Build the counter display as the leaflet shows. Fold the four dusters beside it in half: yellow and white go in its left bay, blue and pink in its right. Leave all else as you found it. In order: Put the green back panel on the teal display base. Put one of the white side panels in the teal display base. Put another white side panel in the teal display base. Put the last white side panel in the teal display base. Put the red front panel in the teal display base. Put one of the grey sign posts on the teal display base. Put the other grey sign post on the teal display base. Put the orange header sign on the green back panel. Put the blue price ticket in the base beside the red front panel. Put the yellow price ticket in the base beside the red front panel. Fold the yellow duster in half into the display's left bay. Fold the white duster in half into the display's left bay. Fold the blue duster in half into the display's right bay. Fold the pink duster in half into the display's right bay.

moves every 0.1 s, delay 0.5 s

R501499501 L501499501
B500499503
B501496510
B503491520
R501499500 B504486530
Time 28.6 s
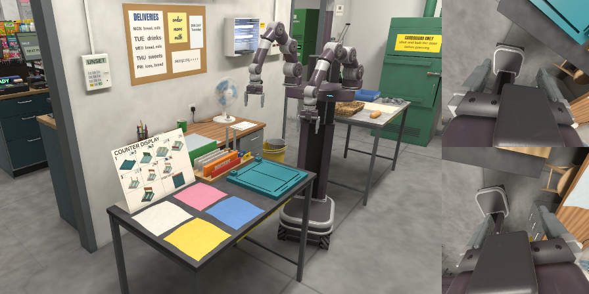C522 R552634746500600500406500535094e584519769 L624658687500600499406500535094e658547717

L500500500 B506482540
B507479549
B508476557
B509473565
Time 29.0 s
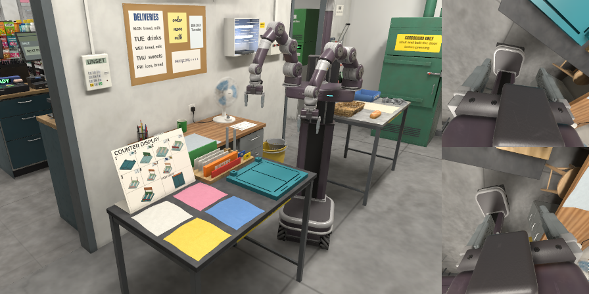C522 R552634744500600500406500533094e584519768 L625657686500600499406500533094e658547717

B511470570
B512468575
B512467579
B512466581
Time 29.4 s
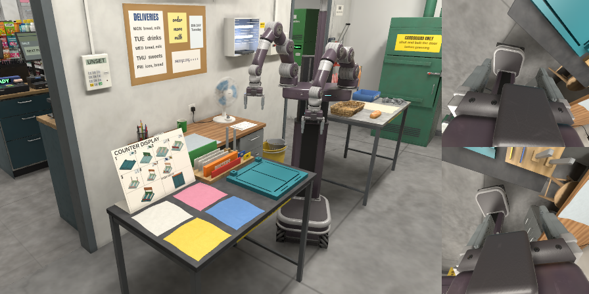C522 R550634729500600500402500521094e580519759 L630658681500600500402500521094e659547716

B513465582
B513466581
B513466580
B512467577
